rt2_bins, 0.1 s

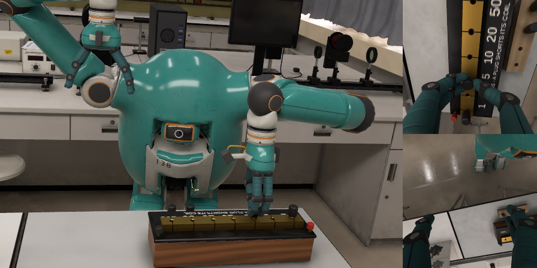R 308 -208 293, 0 0 -100, 0 100 0, 126, tips 0 -75 146, 12 74 147, -12 74 147. L 545 156 112, 4 2 -100, -98 -18 -5, 9, tips 0 13 144, 12 -13 146, -12 -14 146. Base. Camera 1522 -33 603, -94 6 -32, 3 100 9

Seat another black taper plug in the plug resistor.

0 128 128 128 128 128 128 0 128 128 128 128 128 128 128 128 128 128 128 127 128 128 128 255 128 128 128 128 128 128 128 128 128 128 128 128
